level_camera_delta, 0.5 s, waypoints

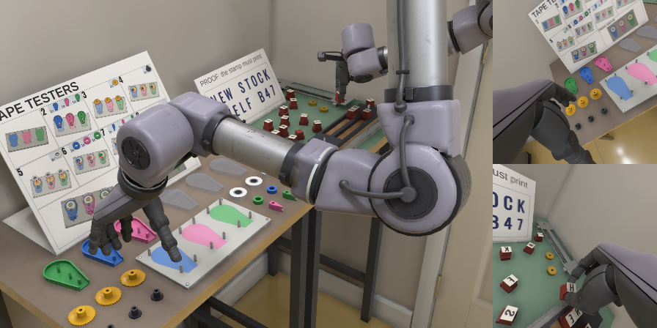R 242 612 1400, -2 99 12, 9 -11 99, 3, tips 14 34 124, 22 60 125, 5 44 65, -12 41 57, -27 39 52. L -163 541 670, 17 98 -8, 80 -19 -57, 96, tips 15 12 123, 26 -105 124, 5 -106 125, -16 -106 122, -40 -102 103. Base. Camera 708, -1 51 86, 100 2 0

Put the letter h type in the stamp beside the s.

R555512453505422504497t502511497i499489496m500501498r500501499l500501498 L500500501500500500500 B500500500
